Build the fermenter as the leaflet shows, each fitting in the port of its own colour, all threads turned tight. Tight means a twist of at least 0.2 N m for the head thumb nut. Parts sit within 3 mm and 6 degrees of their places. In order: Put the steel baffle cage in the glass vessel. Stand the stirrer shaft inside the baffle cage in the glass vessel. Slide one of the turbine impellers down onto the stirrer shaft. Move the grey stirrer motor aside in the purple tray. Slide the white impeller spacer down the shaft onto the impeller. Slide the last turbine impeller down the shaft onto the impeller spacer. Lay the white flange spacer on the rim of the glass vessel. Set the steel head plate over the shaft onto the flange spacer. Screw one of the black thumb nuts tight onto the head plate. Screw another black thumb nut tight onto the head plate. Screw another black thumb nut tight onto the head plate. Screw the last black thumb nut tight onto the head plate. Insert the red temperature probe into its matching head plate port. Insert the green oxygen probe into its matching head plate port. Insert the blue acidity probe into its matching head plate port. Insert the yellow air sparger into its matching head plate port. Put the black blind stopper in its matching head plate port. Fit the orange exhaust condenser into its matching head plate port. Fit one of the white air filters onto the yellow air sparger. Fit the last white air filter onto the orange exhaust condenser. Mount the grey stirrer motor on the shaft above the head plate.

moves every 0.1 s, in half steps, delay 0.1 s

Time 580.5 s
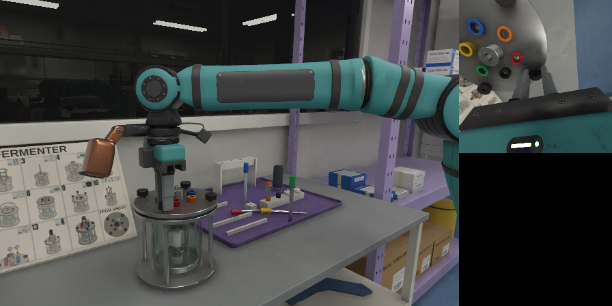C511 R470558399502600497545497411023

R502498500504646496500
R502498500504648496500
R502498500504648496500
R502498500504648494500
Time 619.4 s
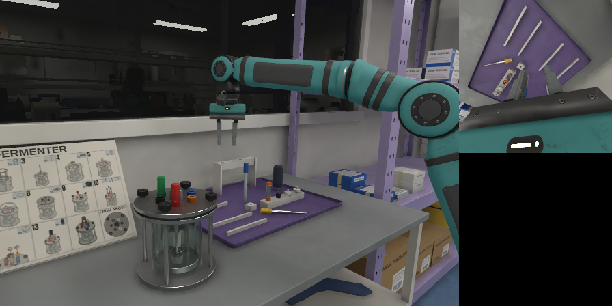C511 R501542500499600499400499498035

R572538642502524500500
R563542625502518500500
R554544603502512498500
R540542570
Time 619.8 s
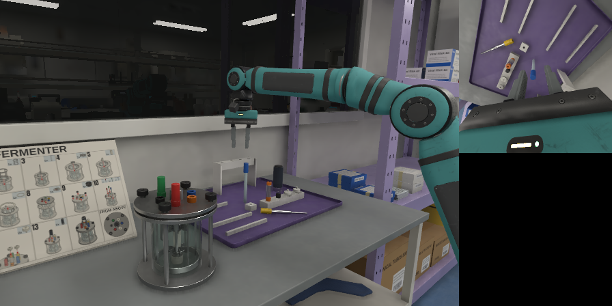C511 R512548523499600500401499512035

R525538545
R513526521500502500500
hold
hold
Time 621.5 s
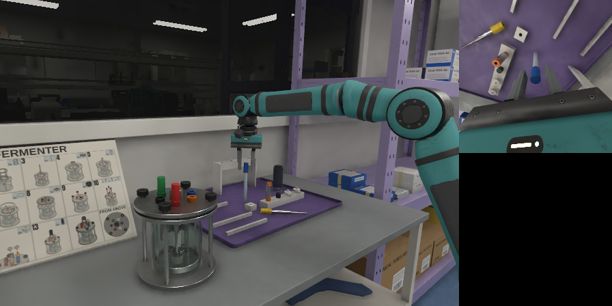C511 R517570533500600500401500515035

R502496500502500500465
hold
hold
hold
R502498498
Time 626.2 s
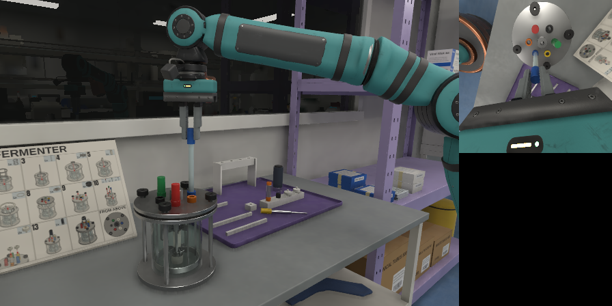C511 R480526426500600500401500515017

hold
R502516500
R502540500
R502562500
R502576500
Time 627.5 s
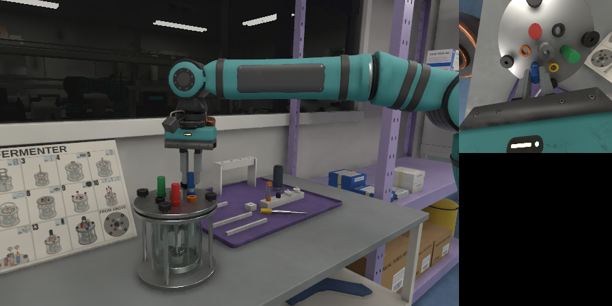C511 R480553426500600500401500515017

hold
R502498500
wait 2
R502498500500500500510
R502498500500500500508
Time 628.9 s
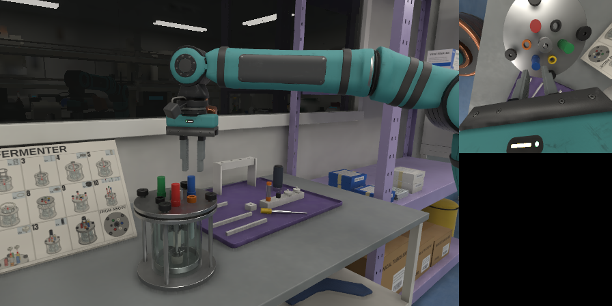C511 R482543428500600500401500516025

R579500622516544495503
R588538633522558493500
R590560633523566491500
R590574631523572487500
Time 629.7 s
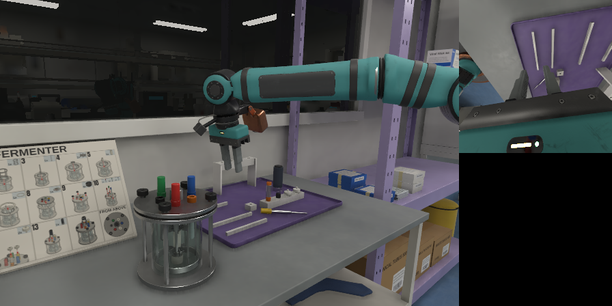C511 R507555467517597515432500573031

R591584623515572475504
R591586621512574473500
R587588615510572473500
R585590611508568473500
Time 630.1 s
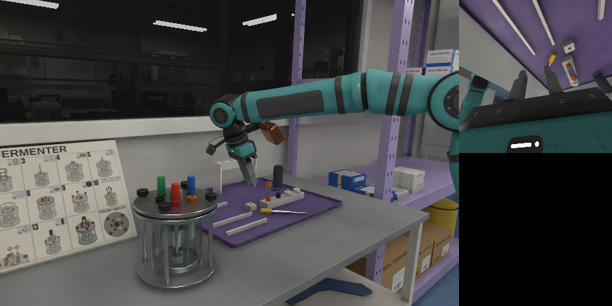C511 R521569487536593512466501594035

R576588598505558478500
R565584584503542482500
R548572561501526488500
R530558540
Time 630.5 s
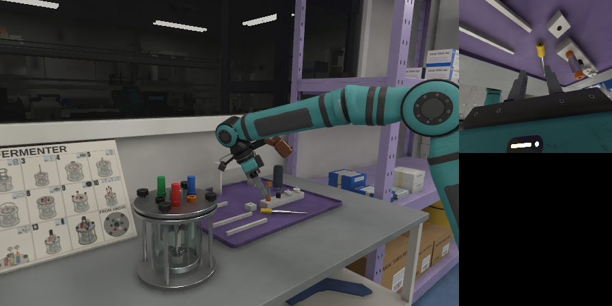C511 R532584503548587501497500600035

R517540521
R511522509
hold
hold
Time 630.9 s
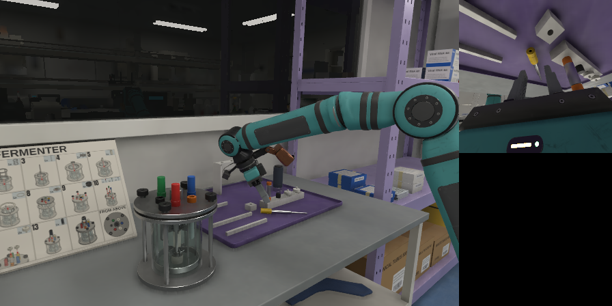C511 R535590507550586500500500600035

hold
hold
R500514498
R498530496
R498544496
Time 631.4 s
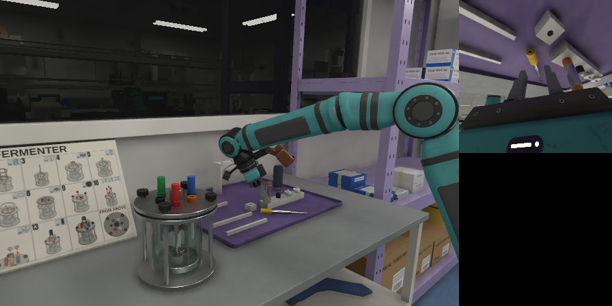C511 R535592507550586500500500600035

R500546496
R502540498
R502530498500498502500
hold
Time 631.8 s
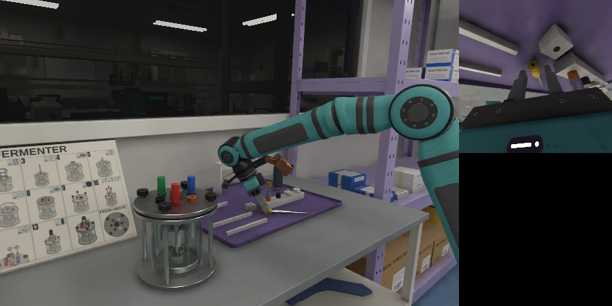C511 R535599506550586500500500600035

hold
hold
hold
R502498500500500500465
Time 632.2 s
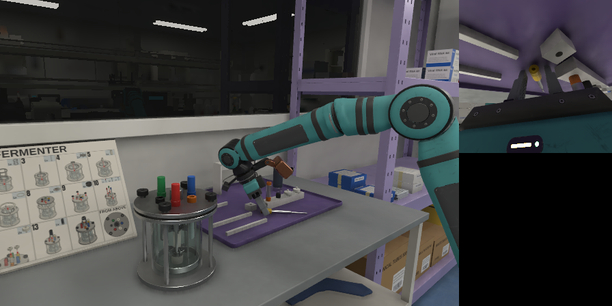C511 R535601506550587500499500600035

hold
hold
hold
R502494498
R495474490
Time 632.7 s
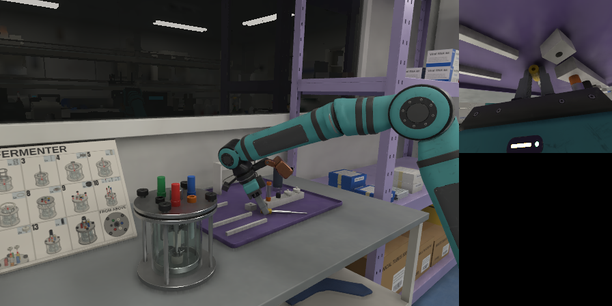C511 R535601506550587500499500600016

R487448481500498504500
R468418462501490514500
R449396443500482526500
R434386428496472542500
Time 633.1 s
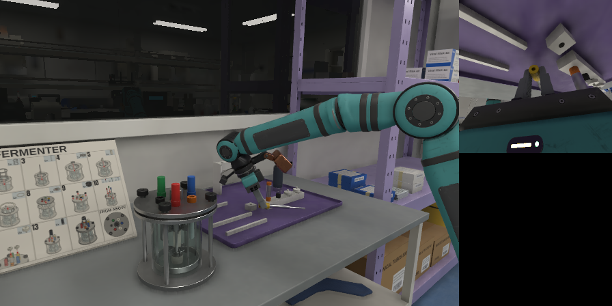C511 R531593503546589502497500600016

R423382418491462555500
R419382415488458561500
R415380409484454565500
R412380405480454565500
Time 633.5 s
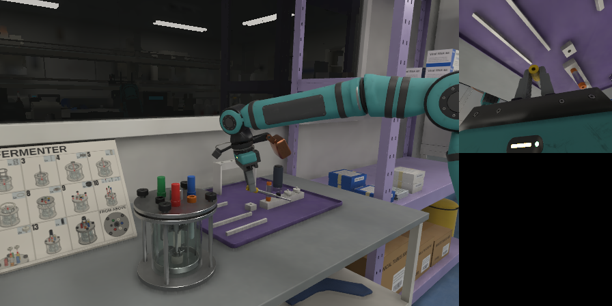C511 R519574490519598504476501597016

R412380403476454566500
R414378401472454562500
R416376399467454560500
R416374397463454558500
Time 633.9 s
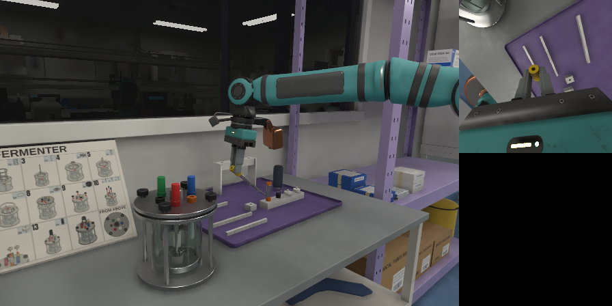C511 R505556474485598491452501588016

R418372395459454556500
R420372395457454555500
R422372394453454551500
R424372392449454547500
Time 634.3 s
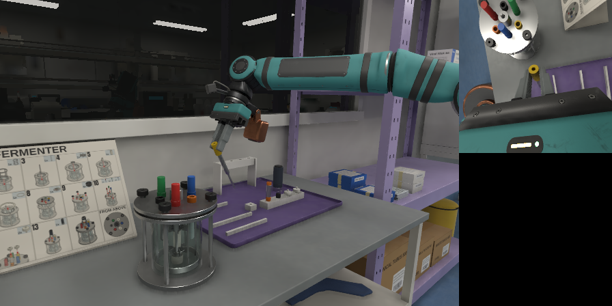C511 R491536457463586464431500572016

R425374390446454543500
R423384390452460537500
R426404394460466528500
R437452410471478520500
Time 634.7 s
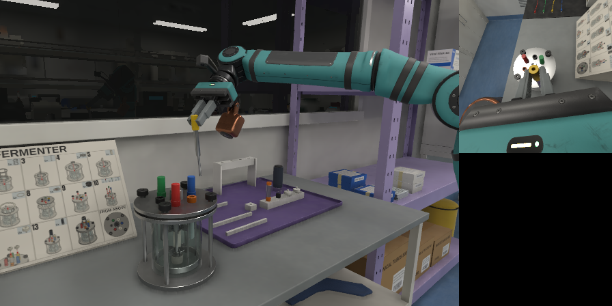C511 R478517439458563434416500554016

R452500433483486511500
R474530461490494505500
R489538483
R498526494
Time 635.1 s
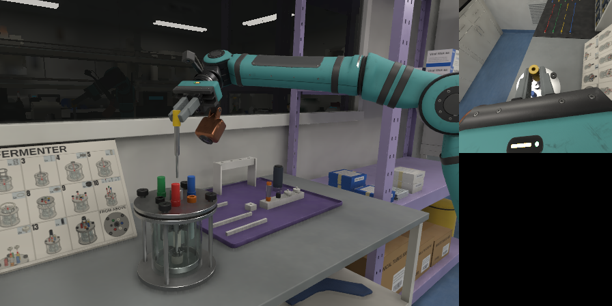C511 R471516429461553425411500547016

hold
hold
hold
hold
R504512500
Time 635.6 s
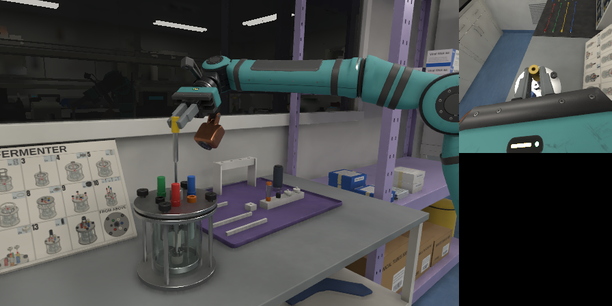C511 R470519428461553425412500547016

R504528500
R504542500
R504550500
R504552500
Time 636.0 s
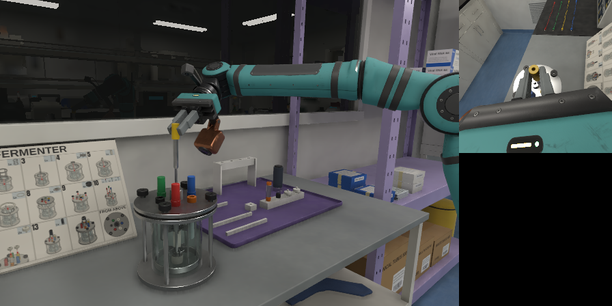C511 R470524428461553425411500547016

R504550500
R504544500
R504534500
R504520500
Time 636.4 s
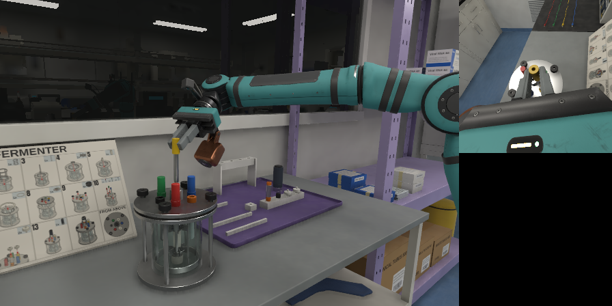C511 R470532428461553425411500547016

hold
hold
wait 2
R502500500
R502504500
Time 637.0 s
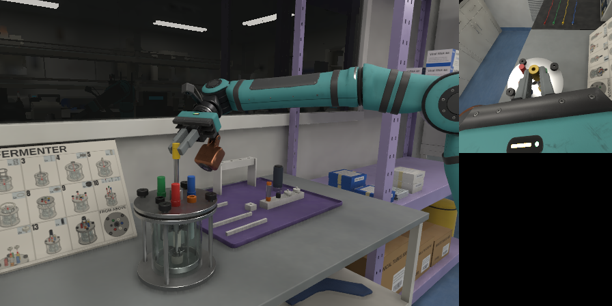C511 R470534428461553425412500547016

R502506500
R504508500
R504508500
R504508500
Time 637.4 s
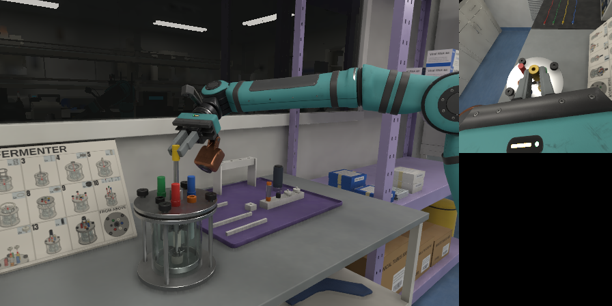C511 R470535428461553425412500547016

R502506500
R502504500
hold
hold
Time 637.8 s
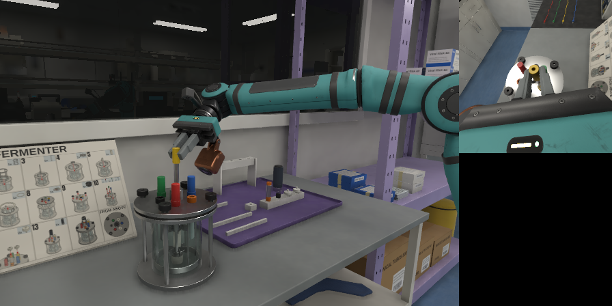C511 R470537428461553425412500547016

hold
R504520500
R502544500
R502566500
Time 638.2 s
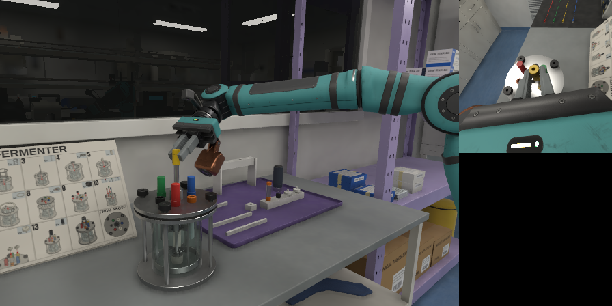C511 R470539428461553425412500547016

R502572500
R502564498
R504548500
R504528500
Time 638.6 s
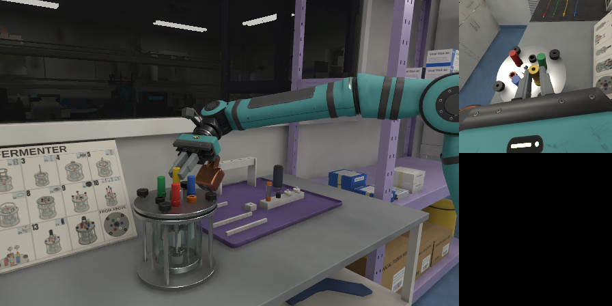C511 R470550428461553425411500547016

hold
hold
R502498500
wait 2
R502498500500500500510
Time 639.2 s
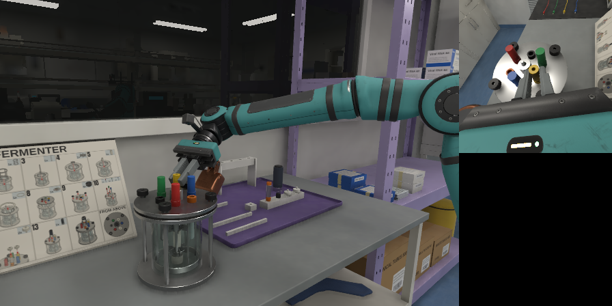C511 R470553428461553425412500547016

hold
hold
hold
R506482502
R508456506
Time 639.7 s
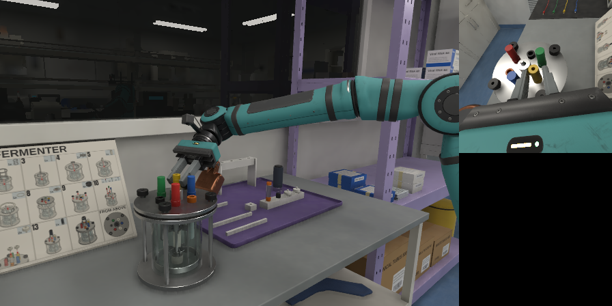C511 R470553428461553425412500547026

R526436529502500500500
R552430563506502498500
R576448598514506493500
R593474621523510487500
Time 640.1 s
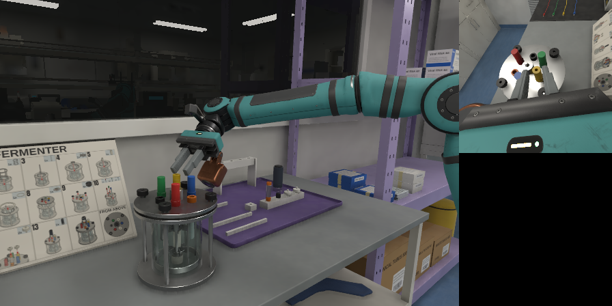C511 R473546432461554426412500547026

R600504632531514482500
R604524638535516480500
R606536640537516478503
R606544640537516476500
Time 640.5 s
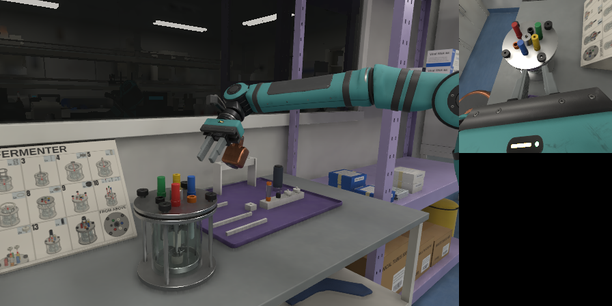C511 R488544453461567437415500553026

R606548640537516474500
R606548640536516472500
R608548640536516472500
R608546640536516470500
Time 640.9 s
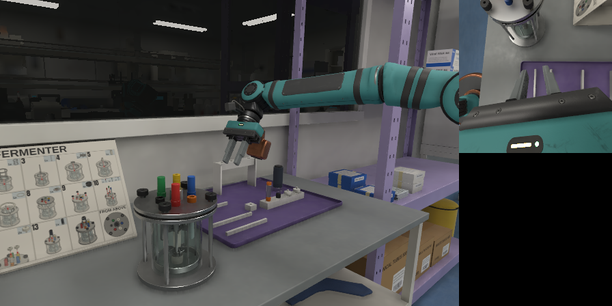C511 R505551475466583455420500560029

R608548638536516470503
R608546640534516470500
R608550638534516470500
R608554638534516468500
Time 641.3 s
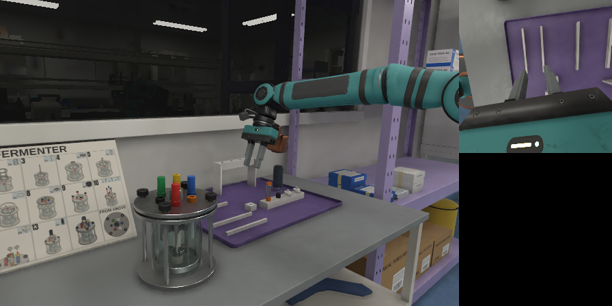C511 R522559498477594475426500567032

R606560632532516468500
R602568626528514470500
R589574611523512475500
R571578588517508483500
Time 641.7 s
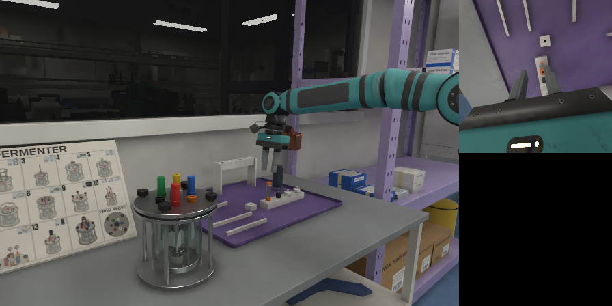C511 R539568520492599492432500573032

R550574561
R530562534506502494500
R515544517
R506524506
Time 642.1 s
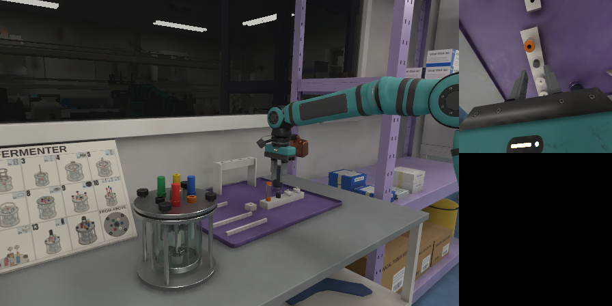C511 R548580532499600499435500576032

hold
hold
hold
hold
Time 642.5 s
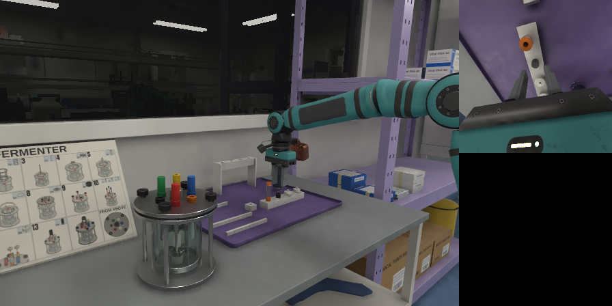C511 R549584533500600500435500576032

hold
hold
R500500498
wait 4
R502512498
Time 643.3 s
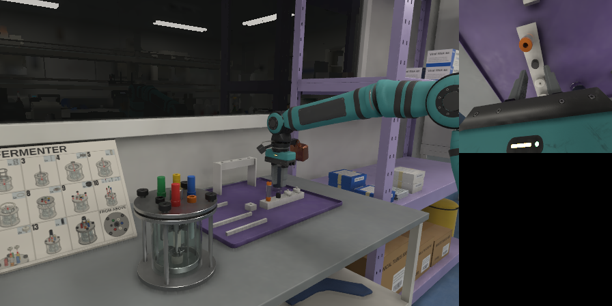C511 R549584533500600500435500576032

R502528498
R500544498
R500548498
R500542498
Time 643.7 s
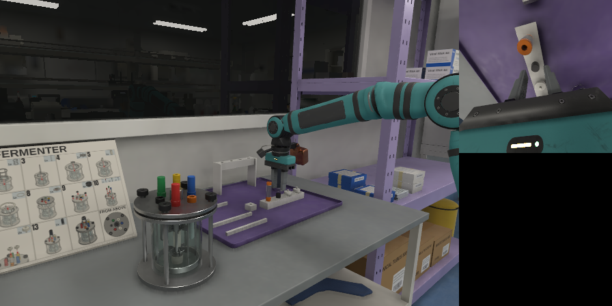C511 R548589533500600500435500576032

R502530498
hold
R502506498
hold
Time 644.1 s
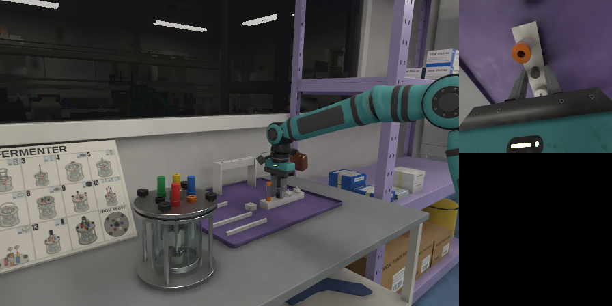C511 R549594532500600500435500576032

hold
hold
R500498498500500500467
hold
hold
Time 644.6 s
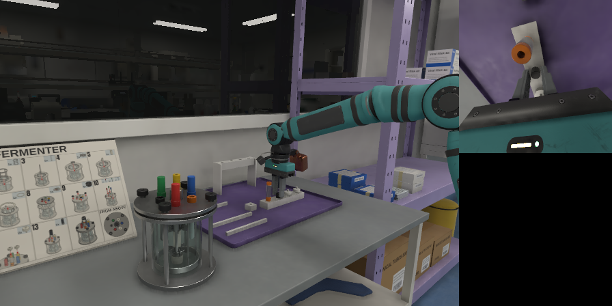C511 R548594532500600500435500576017

hold
R502482498
R502456498
R502418498
R500380496
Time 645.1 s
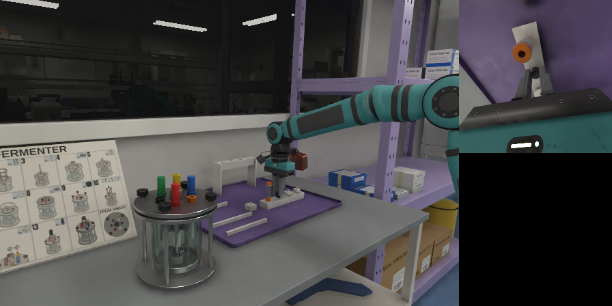C511 R548592532500600500435500576016

R487360481
R469356454
R447370423
R430390398
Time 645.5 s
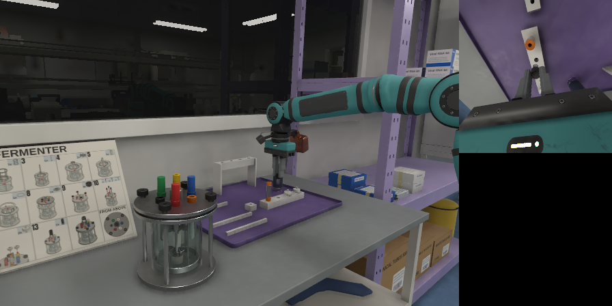C511 R547572530500600500435500576016

R419414383
R413432375500502502500
R410444369
R408450365
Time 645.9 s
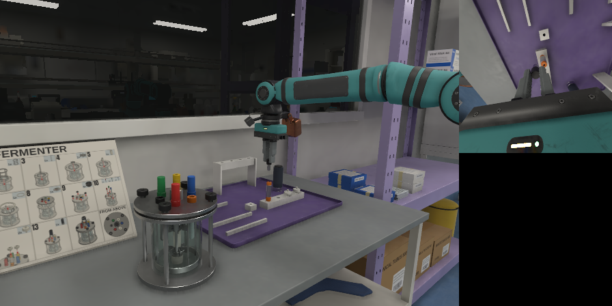C511 R534557513500600501435500576016

R406458363498502500500
R406460363
R406462363
R406462363
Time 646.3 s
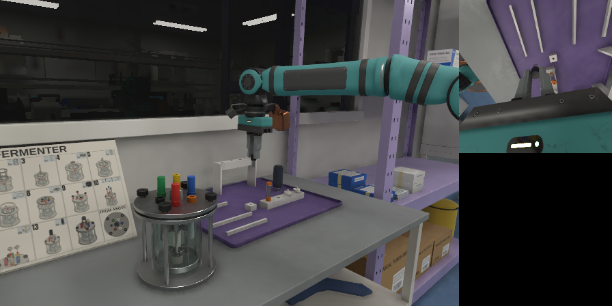C511 R519550491500600501436500577016

R406462363
R406462363498502502500
R406462363
R406462363
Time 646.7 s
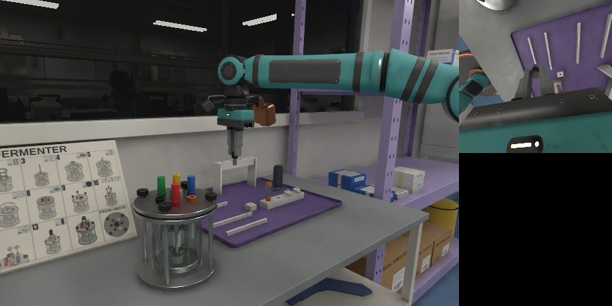C511 R504543469500600501437500577016

R406462363
R406464361498502500500
R406468361
R406472361
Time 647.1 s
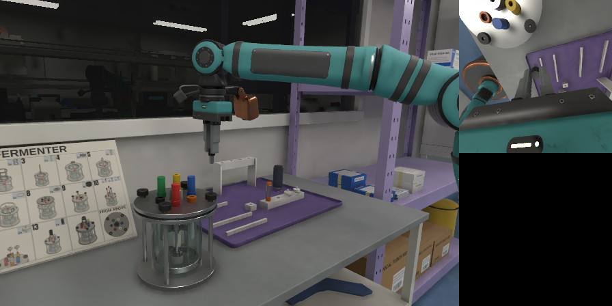C511 R488538447500600501437499578016

R406484363
R406500365
R419526383
R439552411
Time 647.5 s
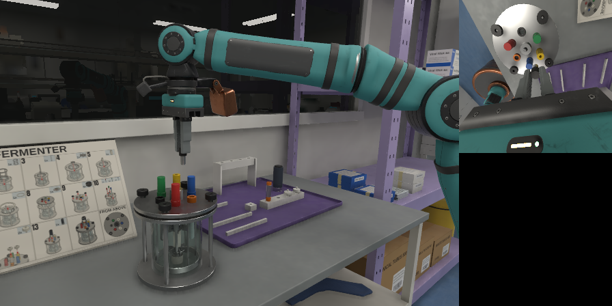C511 R473534425500600501438500578016

R463564444
R482560471
R493542488
R500522496
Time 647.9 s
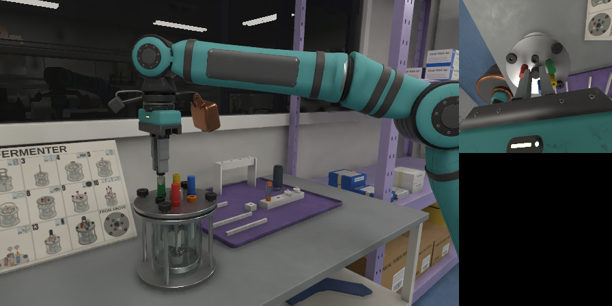C511 R465543413500600500438500578016

hold
hold
hold
R504498500
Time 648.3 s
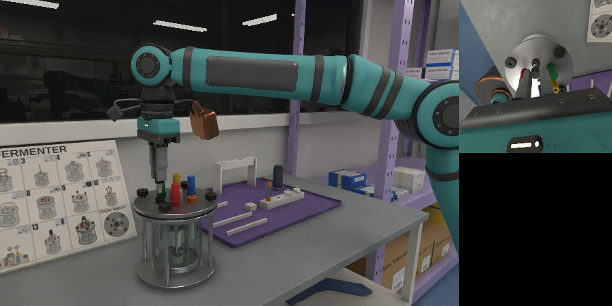C511 R464547413500600500438500578016

hold
R504502502
R504506502
R504510502
R504510502
R504510502
